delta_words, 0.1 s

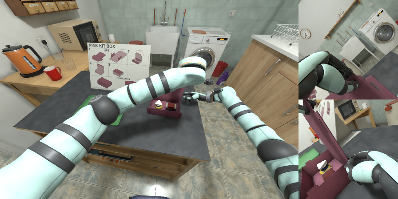R 196 425 394, -83 34 -44, -41 16 90, 0, tips 28 66 79, 24 92 102, 4 33 54. L 155 281 433, 4 91 42, -9 42 -90, 4, tips 13 -29 105, 18 -45 106, 4 -45 106. Base. Head 2 31. Camera 471, -1 71 70, 100 1 0

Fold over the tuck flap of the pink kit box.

Rt500499500i500500500m500500500 L left 1 down 1 away 1 tipaway 1 close 4t499495500i500504500m500502500 B500500500
